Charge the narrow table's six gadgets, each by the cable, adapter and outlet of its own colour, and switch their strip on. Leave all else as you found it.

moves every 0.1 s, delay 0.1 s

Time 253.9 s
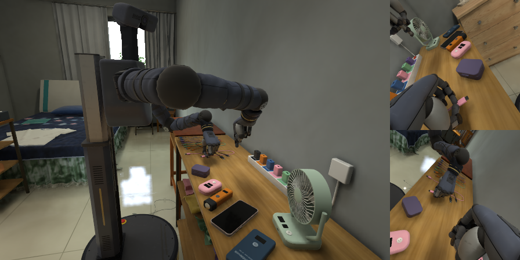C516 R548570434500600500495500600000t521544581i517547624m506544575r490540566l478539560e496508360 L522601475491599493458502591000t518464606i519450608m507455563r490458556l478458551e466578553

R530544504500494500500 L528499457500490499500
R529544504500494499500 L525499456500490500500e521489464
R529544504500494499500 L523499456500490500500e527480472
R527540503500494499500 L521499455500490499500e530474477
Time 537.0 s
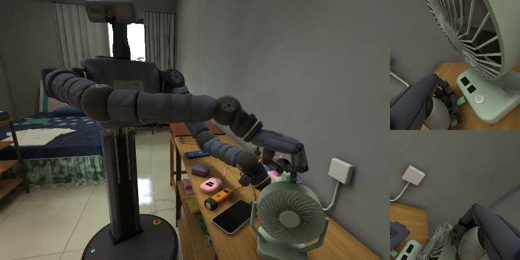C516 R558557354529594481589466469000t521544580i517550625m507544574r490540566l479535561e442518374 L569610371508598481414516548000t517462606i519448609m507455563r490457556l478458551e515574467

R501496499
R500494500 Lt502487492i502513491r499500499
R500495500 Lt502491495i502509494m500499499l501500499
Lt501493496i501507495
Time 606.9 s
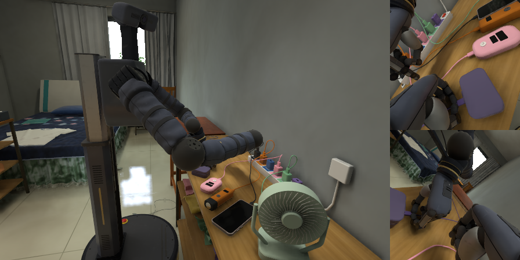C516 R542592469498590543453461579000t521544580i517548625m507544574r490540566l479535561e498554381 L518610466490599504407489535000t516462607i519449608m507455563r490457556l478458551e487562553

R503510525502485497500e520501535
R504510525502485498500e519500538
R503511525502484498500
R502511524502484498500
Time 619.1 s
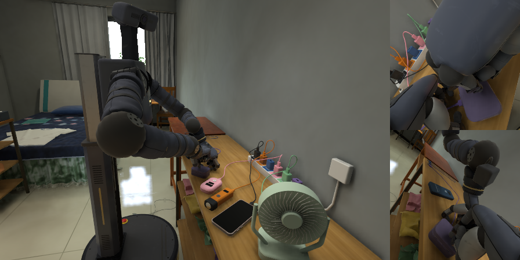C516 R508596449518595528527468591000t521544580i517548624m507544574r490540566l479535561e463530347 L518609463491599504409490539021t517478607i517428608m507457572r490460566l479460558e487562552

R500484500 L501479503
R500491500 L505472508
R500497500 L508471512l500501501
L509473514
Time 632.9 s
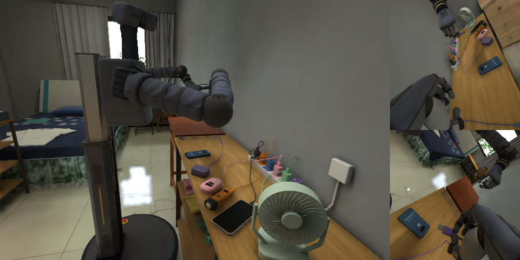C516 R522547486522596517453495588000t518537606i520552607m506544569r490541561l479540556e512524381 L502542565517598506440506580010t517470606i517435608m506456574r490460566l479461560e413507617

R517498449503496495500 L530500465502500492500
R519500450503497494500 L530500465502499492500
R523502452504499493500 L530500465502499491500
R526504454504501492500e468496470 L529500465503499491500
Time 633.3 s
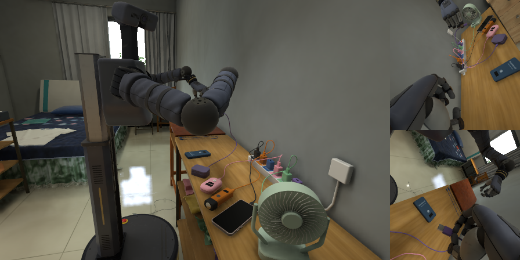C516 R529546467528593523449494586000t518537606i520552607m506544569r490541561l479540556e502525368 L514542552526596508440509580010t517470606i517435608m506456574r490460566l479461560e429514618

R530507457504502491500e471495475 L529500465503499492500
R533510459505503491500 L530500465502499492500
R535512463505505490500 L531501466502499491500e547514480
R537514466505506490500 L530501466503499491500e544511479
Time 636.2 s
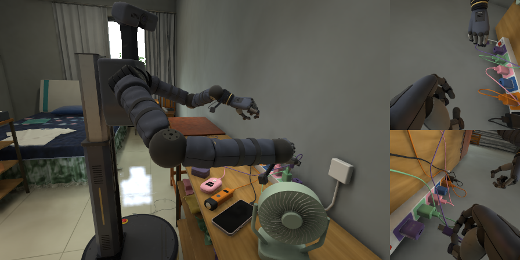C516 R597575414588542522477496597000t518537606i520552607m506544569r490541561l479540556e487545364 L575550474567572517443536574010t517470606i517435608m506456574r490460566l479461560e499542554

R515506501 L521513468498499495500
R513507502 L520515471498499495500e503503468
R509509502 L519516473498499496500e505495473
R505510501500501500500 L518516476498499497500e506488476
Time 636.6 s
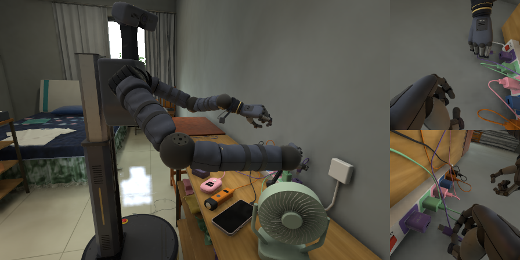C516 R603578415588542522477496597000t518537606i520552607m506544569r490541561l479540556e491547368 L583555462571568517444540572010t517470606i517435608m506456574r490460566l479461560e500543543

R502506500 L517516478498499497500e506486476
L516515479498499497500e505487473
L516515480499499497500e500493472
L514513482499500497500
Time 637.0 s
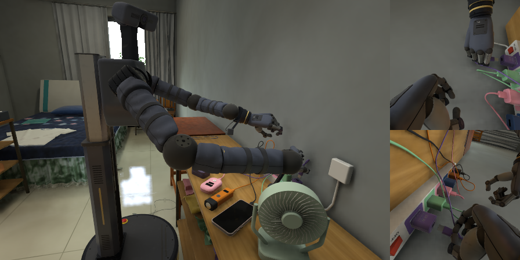C516 R604580415588541522478495598000t518537606i520552607m506544569r490541561l479540556e492548370 L591562452574566517445544570010t517470606i517435608m506456574r490460566l479461560e503538532

L508508489
hold
hold
hold
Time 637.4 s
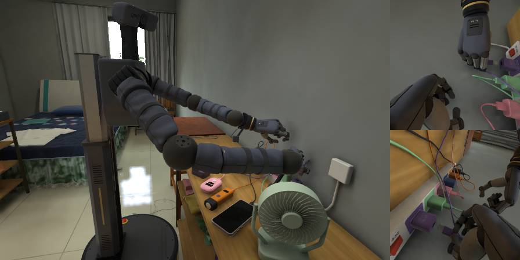C516 R604580415588542522478495598000t518537606i520552607m506544569r490541561l479540556e492548370 L595566447575564516446546570010t517470606i517435608m506456574r490460566l479461560e502538524

hold
hold
R499500499
R498500499
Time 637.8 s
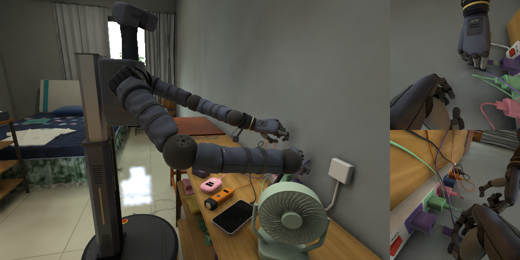C516 R604580415588542522478495598000t518537606i520552607m506544569r490541561l479540556e492548370 L595566447575564516446546570010t517470606i517435608m506456574r490460566l479461560e502538524

R497499498
hold
R499501499
R499503500
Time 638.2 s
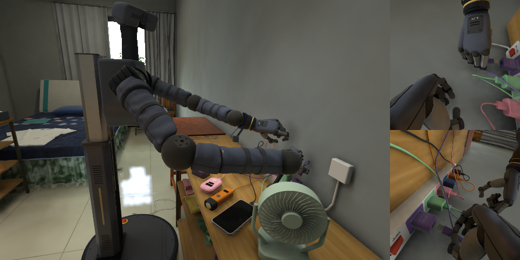C516 R603580414588542522478495598000t518537606i520552607m506544569r490541561l479540556e491548369 L595566447575564516446546570010t517470606i517435608m506456574r490460566l479461560e502538524

R499504500
R500502500
R500501500
hold
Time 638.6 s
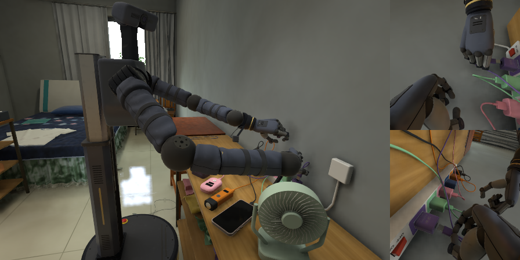C516 R603582414588542522478495598000t518537606i520552607m506544569r490541561l479540556e491549370 L595566447575564516446546570010t517470606i517435608m506456574r490460566l479461560e502538524

hold
R500498501
R501498502
hold
R500501501
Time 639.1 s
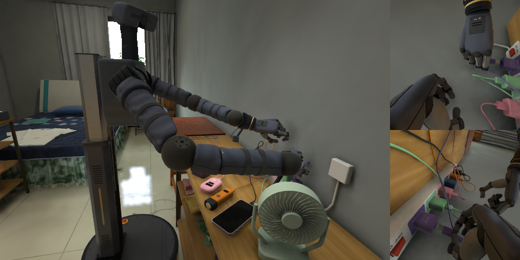C516 R603581414588541522478495598000t518537606i520552607m506544569r490541561l479540556e491549370 L595566447575564516446546570010t517470606i517435608m506456574r490460566l479461560e502538524

R500502500
R500502500
hold
hold
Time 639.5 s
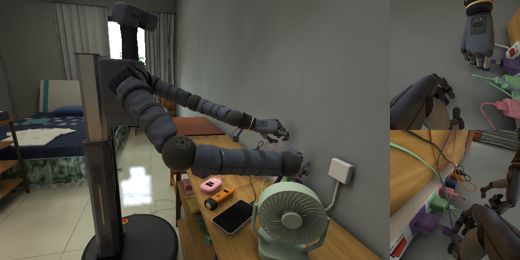C516 R603582415588542522478495598000t518537606i520552607m506544569r490541561l479540556e491549370 L595566447575564516446546570010t517470606i517435608m506456574r490460566l479461560e502538524

hold
R499500500
R499500499
R499501499
R500502500
R500503500
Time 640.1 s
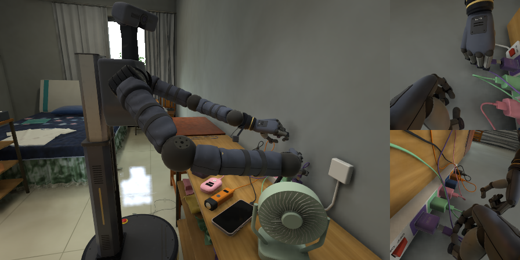C516 R603582414588542522478496598000t518537606i520552607m506544569r490541561l479540556e491550370 L595566447575564516446546570010t517470606i517435608m506456574r490460566l479461560e502538524

R500502500
R500502500
R499503500
hold
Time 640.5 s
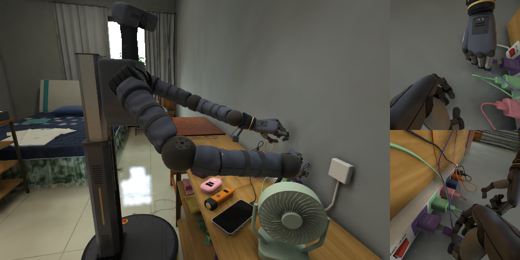C516 R603583414588541522478495598000t518537606i520552607m506544569r490541561l479540556e491550370 L595566447575564516446546570010t517470606i517435608m506456574r490460566l479461560e502538524

R499503499
R499503499
Rt501506497i501495497m500500498r500501499l500500499
R499503499i501494497r500501498
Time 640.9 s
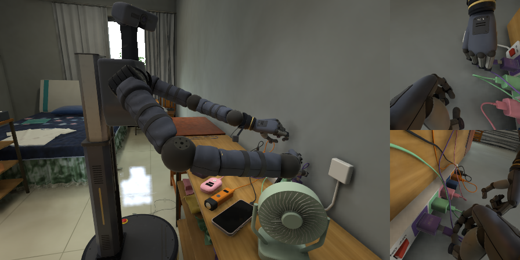C516 R603583414588541522478495597000t517537606i520552607m506544569r490541561l479540556e491550370 L595566447575564516446546570010t517470606i517435608m506456574r490460566l479461560e502538524

Rt501507497m500500498l500500498
Ri501493496m500500498r500500498
Rt501508496i501492495l500501498
Rt501509496m500500498r499501498
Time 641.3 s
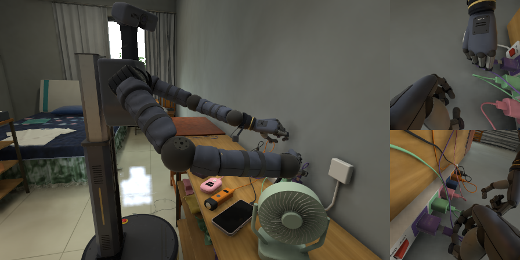C516 R603583414588541522478495597000t517537606i521552608m506544567r490542560l478540554e491550370 L595566447575564516446546570010t517470606i517435608m506456574r490460566l479461560e502538524

Rt501510495i499491494
R499503499
Rt502511494i501490494m500501498r500501499l501500499
hold
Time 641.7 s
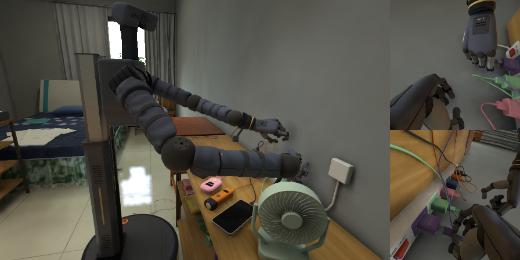C516 R603583415589541522478495597000t517538606i522552608m506544565r490542558l478541553e491550370 L595566447575564516446546570010t517470606i517435608m506456574r490460566l479461560e502538524

hold
Ri500489493r500500499l500501499
hold
R500501499
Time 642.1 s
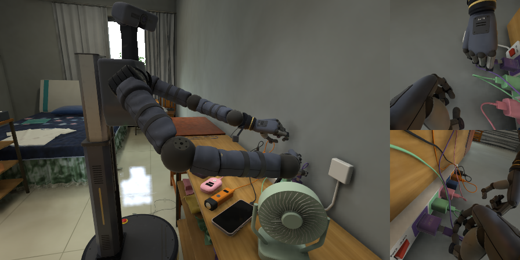C516 R603583414589541522478495598000t516538606i520552608m506545564r490543557l478542552e491550370 L595566447575564516446546570010t517470606i517435608m506456574r490460566l479461560e502538524

R500498500
R500496501
R501494502500499499500t502508495i500492495m500500499r500501499
R502495502t502507496i500493496
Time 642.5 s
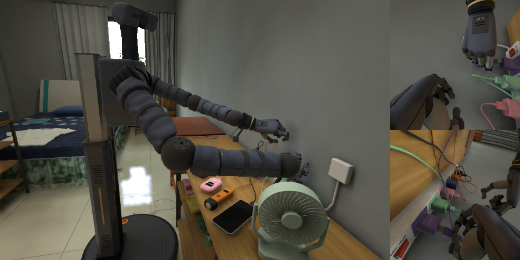C516 R603583414588542521478496598000t516538606i520552608m506545564r490543556l478542551e490550370 L595566447575564516446546570010t517470606i517435608m506456574r490460566l479461560e502538524

R501498502t502505497i499495497
R500501501
R500502500t502506497
R500502500
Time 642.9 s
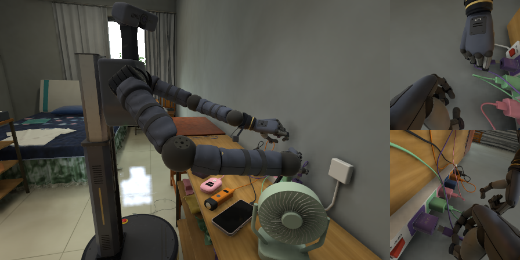C516 R603582415588541522478496597000t516537606i519551608m506545563r490544556l478542551e491550370 L595566447575564516446546570010t517470606i517435608m506456574r490460566l479461560e502538524

Re500497498
hold
hold
hold
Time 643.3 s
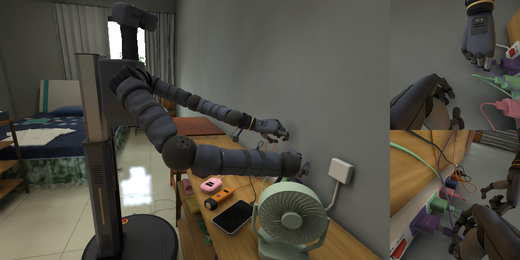C516 R603582415589541522478496597000t516537606i520551608m506545563r490544556l478542551e491549370 L595566447575564516446546570010t517470606i517435608m506456574r490460566l479461560e502538524

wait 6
R500500501
hold
R500501501
R500502501
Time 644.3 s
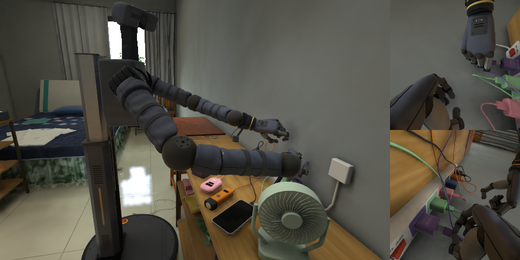C516 R603582415588541522477496597000t516537606i520552608m506545563r490544556l478542551e491549370 L595566447575564516446546570010t517470606i517435608m506456574r490460566l479461560e502538524

R500502500
R500502500
hold
R499501500
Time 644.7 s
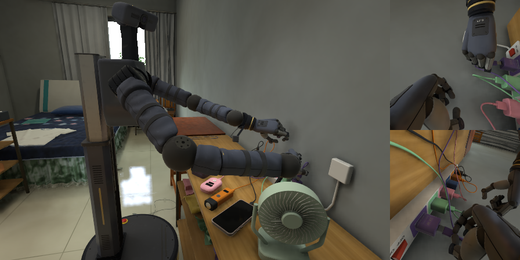C516 R603583415589541522478496597000t516537606i520552608m506545563r490544556l478542551e491549370 L595566447575564516446546570010t517470606i517435608m506456574r490460566l479461560e502538524

Rt502507496i501493496
Rt502508496
Rt502510495i501491494
R500500500t503511494i502490493
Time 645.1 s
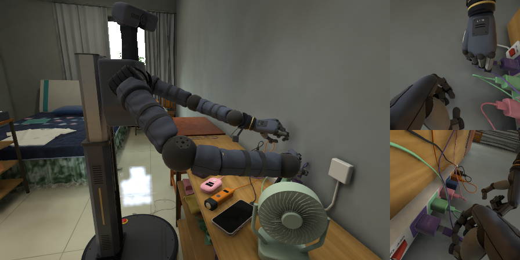C516 R603583415589541522478496597000t516537606i520551608m506545563r490544556l478542551e491549370 L595566447575564516446546570010t517470606i517435608m506456574r490460566l479461560e502538524

R500499499t503512494i502489493
Ri501489493
R499499499t503510495i502491494
R499500500
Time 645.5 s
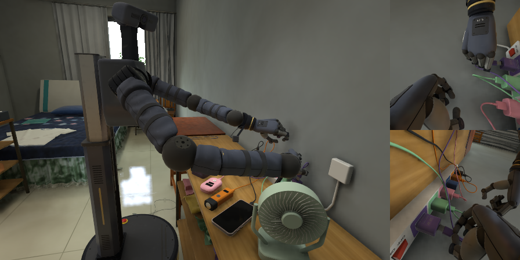C516 R603583415588541522477496597000t516538606i519551608m506545563r490544556l478542551e491549370 L595566447575564516446546570010t517470606i517435608m506456574r490460566l479461560e502538524

R499501500i502490494
R500502500
R500503500
Rt503511494i502490493
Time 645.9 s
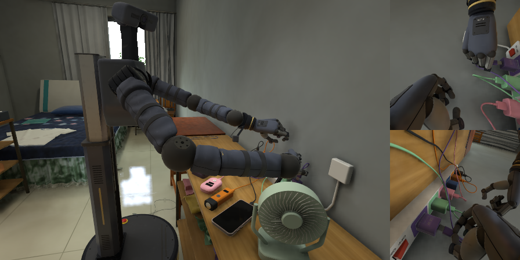C516 R603583415589541522478496597000t516538607i519551608m506545562r490544556l478542551e491550370 L595566447575564516446546570010t517470606i517435608m506456574r490460566l479461560e502538524

Rt503512493i503489492
Rt503511494i502490493
Rr500499500
Rt503512494i502489493
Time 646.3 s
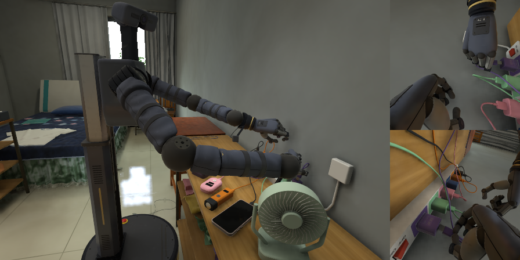C516 R603583415589541522478495597000t516538606i519551608m506545562r490544556l478542551e491550370 L595566447575564516446546570010t517470606i517435608m506456574r490460566l479461560e502538524

R499501500
R500499500
R500499499
hold
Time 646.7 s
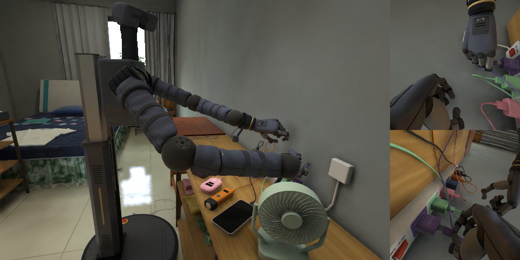C516 R603583415588541522477496597000t516538607i520552609m506545562r490543556l478542551e491550370 L595566447575564516446546570010t517470606i517435608m506456574r490460566l479461560e502538524

hold
R500500500
R500502500
R500503500
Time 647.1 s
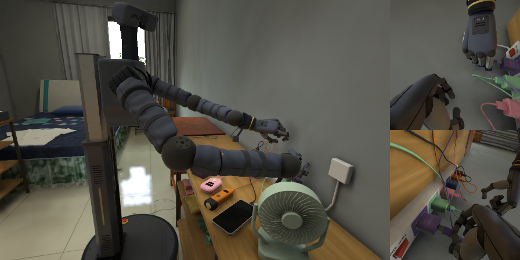C516 R603583414589541522478496597000t516538607i520551609m506545562r490543556l478542551e491550370 L595566447575564516446546570010t517470606i517435608m506456574r490460566l479461560e502538524

R500504500
R499504500
hold
hold
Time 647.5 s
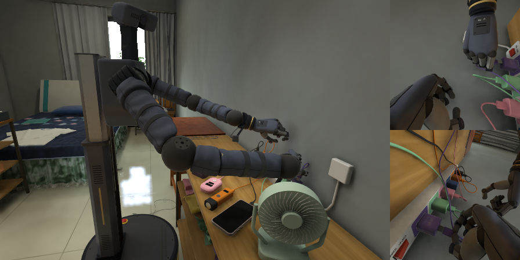C516 R603583415589541522477495597000t516538607i520552609m506545562r490543556l478542551e491550370 L595566447575564516446546570010t517470606i517435608m506456574r490460566l479461560e502538524

hold
R500501500
R500499500
R501497500
R501496501
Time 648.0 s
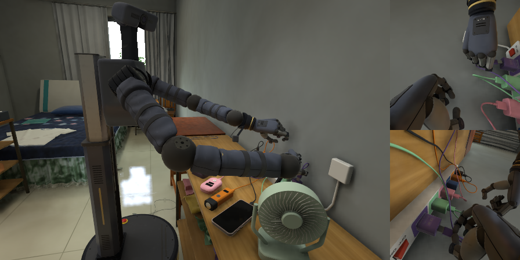C516 R603583415588541522477496597000t516538607i520551609m506545562r490543556l478542551e491550370 L595566447575564516446546570010t517470606i517435608m506456574r490460566l479461560e502538524

hold
hold
R500500500
hold
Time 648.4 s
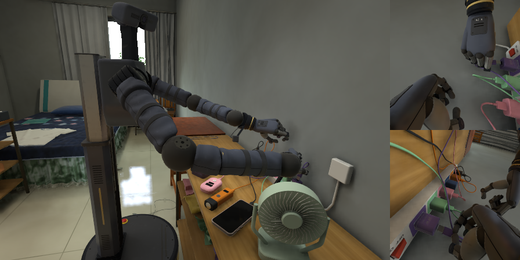C516 R603582415588541522477496597000t516538607i520551609m506545562r490543556l478542551e491549370 L595566447575564516446546570010t517470606i517435608m506456574r490460566l479461560e502538524

R500501500
hold
hold
hold
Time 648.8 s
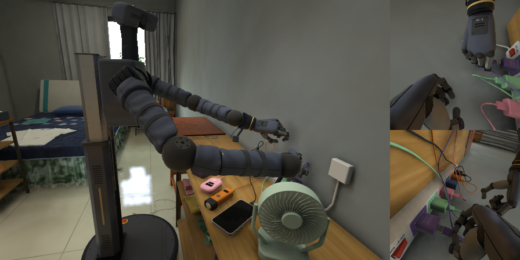C516 R603583415588541522478496597000t516538607i520551609m506545562r490543556l478542551e491549370 L595566447575564516446546570010t517470606i517435608m506456574r490460566l479461560e502538524

hold
R500500501
hold
R500501501
hold
R500502500
hold
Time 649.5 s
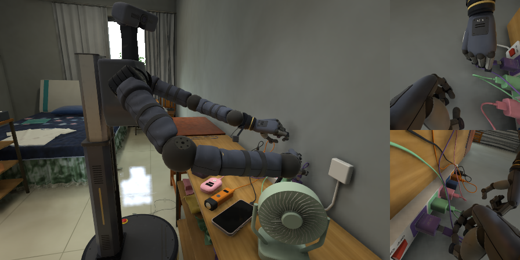C516 R603583415589541522477496597000t516538607i520551609m506545562r490543556l478542551e491550370 L595566447575564516446546570010t517470606i517435608m506456574r490460566l479461560e502538524

R499502500
R499503500
hold
hold
R499502500
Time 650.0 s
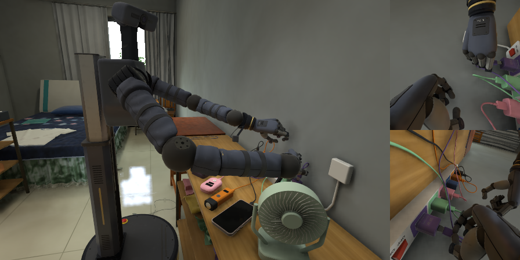C516 R603583415589541522478496597000t516538607i520551609m506545562r490543556l478542551e491550371 L595566447575564516446546570010t517470606i517435608m506456574r490460566l479461560e502538524

R499501500
R499500499
hold
hold
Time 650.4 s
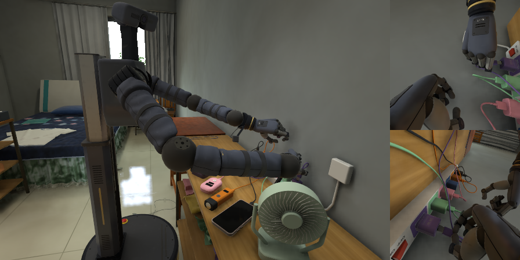C516 R603583415589541522477496597000t516538607i520551609m506545562r490543556l478542551e491550370 L595566447575564516446546570010t517470606i517435608m506456574r490460566l479461560e502538524

hold
R500501501
hold
R499502500
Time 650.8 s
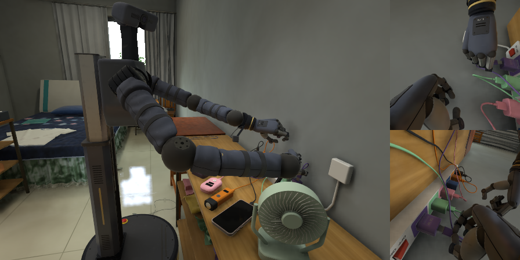C516 R603583415589541522477496597000t516538607i520551609m506545562r490543556l478542551e491550370 L595566447575564516446546570010t517470606i517435608m506456574r490460566l479461560e502538524

R499503500
hold
hold
hold
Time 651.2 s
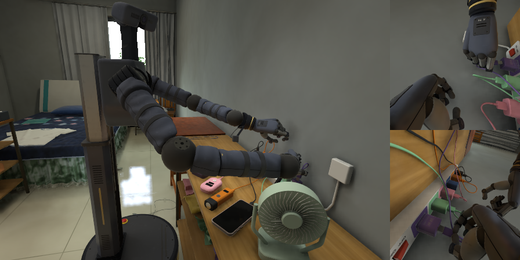C516 R603583415589541522478496597000t516538607i520551609m506545562r490543556l478542551e491550370 L595566447575564516446546570010t517470606i517435608m506456574r490460566l479461560e502538524

hold
R500501500500501501500
R500499500500502500500
R500498500500504500500
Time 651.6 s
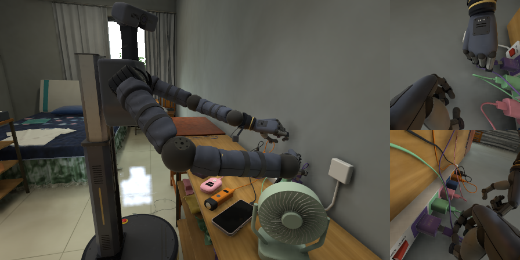C516 R603583415589541521479495598000t516538607i520551609m506545562r490543556l478542551e491550370 L595566447575564516446546570010t517470606i517435608m506456574r490460566l479461560e502538524

R500496500500504500500
R500497500500504500500
hold
R500500500500501500500
